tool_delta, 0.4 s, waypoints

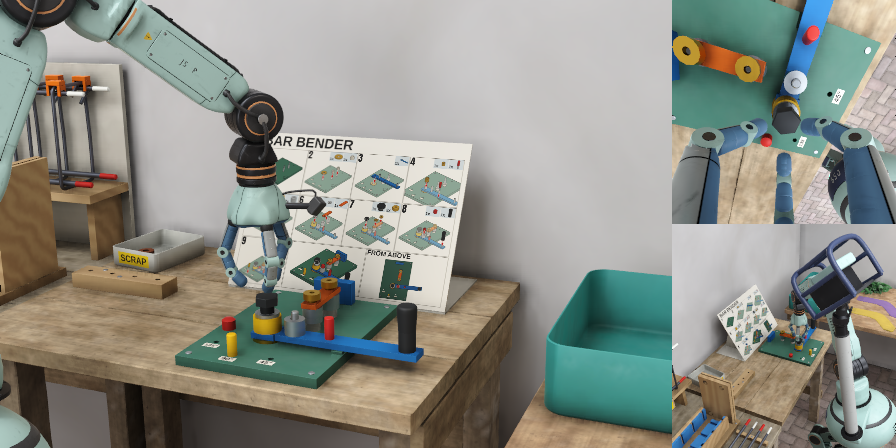R -125 472 1430, 0 100 0, -61 0 -79, 43, tips 0 -29 146, 26 15 146, -26 15 146. Base. Camera 570, -1 26 96, 100 2 0

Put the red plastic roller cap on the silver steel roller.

R451504505499500419501t500499500i500500500m500500500 B500500500
